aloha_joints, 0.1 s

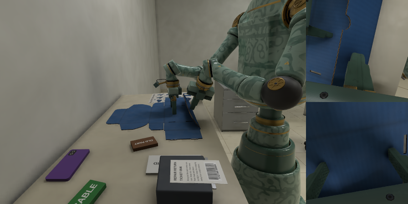R joints 42 -3 -38 74 68 -131 86, 487 -38 15, 0 0 -100, 1 -100 0, 100. L joints 40 33 -64 119 64 -91 2, 401 54 52, 30 -35 -89, -94 4 -33, 0. Torso joints 358. Base. Camera 549 874 349, 5 -95 -30, -100 -2 -7
[0.704, 0.575, -1.110, 2.081, 1.109, -1.587, 0.032, 0.00, 0.726, -0.048, -0.664, 1.299, 1.179, -2.293, 1.500, 0.91, 0.358, 0.000, 0.000, 0.000]

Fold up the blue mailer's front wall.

[0.727, 0.559, -1.099, 2.003, 1.168, -1.564, -0.010, 0.00, 0.723, -0.047, -0.669, 1.286, 1.172, -2.277, 1.488, 0.91, 0.357, 0.000, 0.000, 0.001]
